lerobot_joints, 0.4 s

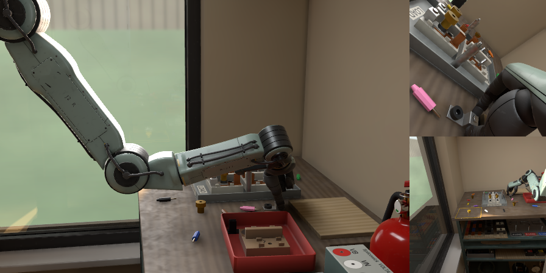R joints 9 27 78 45 -84 -81, 711 62 24, 27 11 -96, 28 94 19, 7, tips 19 37 149, 21 74 150, 8 53 88, -13 48 78. Torso joints 640. Base. Camera 219 -1144 500, 22 95 -22, 97 -23 0
{"j1.pos": 8.8, "j2.pos": 27.3, "j3.pos": 77.9, "j4.pos": 45.2, "j5.pos": -84.2, "j6.pos": -81.3, "grip.pos": 6, "thumb_x.pos": 19.3, "thumb_y.pos": 37.4, "thumb_z.pos": 148.7, "index_x.pos": 21.2, "index_y.pos": 73.7, "index_z.pos": 150.1, "middle_x.pos": 7.8, "middle_y.pos": 52.7, "middle_z.pos": 87.8, "ring_x.pos": -13.3, "ring_y.pos": 48.2, "ring_z.pos": 78.1, "t1.pos": 639.9, "forward.pos": 0.0, "left.pos": 0.0, "turn_left.pos": 0.0}

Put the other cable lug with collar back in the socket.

{"j1.pos": 8.7, "j2.pos": 27.7, "j3.pos": 79.8, "j4.pos": 45.2, "j5.pos": -85.8, "j6.pos": -79.5, "grip.pos": 0, "thumb_x.pos": 22.3, "thumb_y.pos": 59.9, "thumb_z.pos": 141.5, "index_x.pos": 24.3, "index_y.pos": 52.8, "index_z.pos": 142.6, "middle_x.pos": 7.8, "middle_y.pos": 52.8, "middle_z.pos": 82.1, "ring_x.pos": -13.3, "ring_y.pos": 48.2, "ring_z.pos": 72.4, "t1.pos": 639.9, "forward.pos": 0.0, "left.pos": 0.0, "turn_left.pos": 0.0}
